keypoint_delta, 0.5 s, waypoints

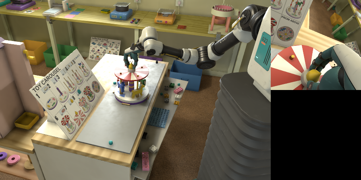R -23 649 1140, -1 100 -1, -77 0 64, 21, tips 15 27 124, 24 62 125, 7 64 125, -10 42 57, -22 42 51. Base. Camera 1652, 0 58 81, 100 0 0

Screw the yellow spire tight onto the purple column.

R501500501488500511515500492t502522493i498488496m499487495r500500500l500500501 B500500500
